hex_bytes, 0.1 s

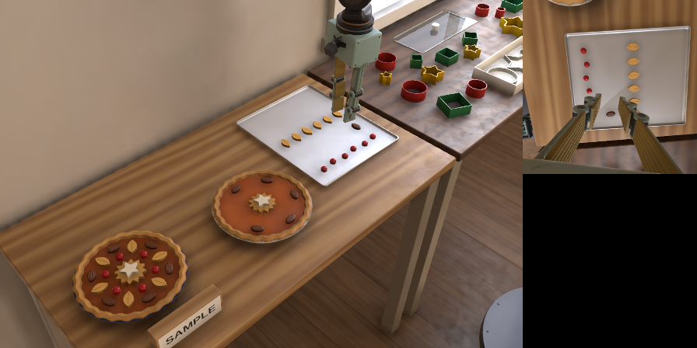R 217 896 1254, -1 100 0, -49 0 87, 43. Camera 998, 0 67 74, 100 1 0

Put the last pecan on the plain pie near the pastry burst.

71B81785E8047F271CC17
